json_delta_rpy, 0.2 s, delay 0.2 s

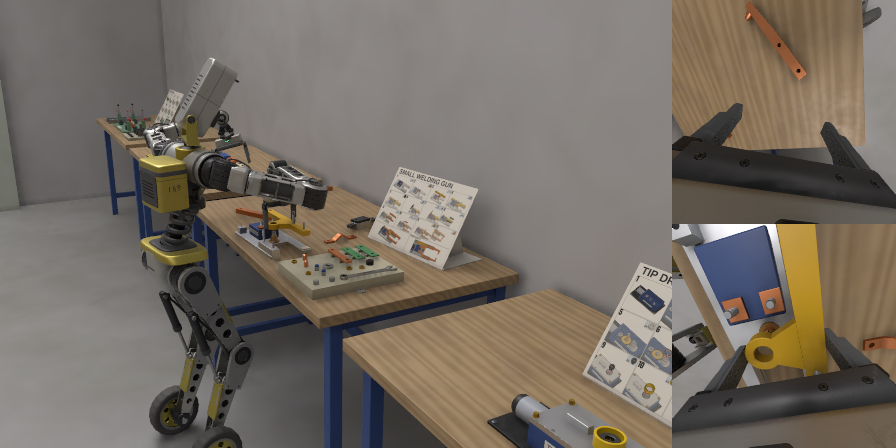R 324 -125 933, 0 0 -100, 99 -13 0, 101. L 434 383 1060, 19 -17 -97, -76 60 -26, 110. Base. Camera -953 -2074 1664, 59 75 -30, 78 -62 0

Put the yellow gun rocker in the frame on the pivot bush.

{"right": {"position": {"x": 0.4, "y": 0.4, "z": -14.6}, "grip": 0.82}}
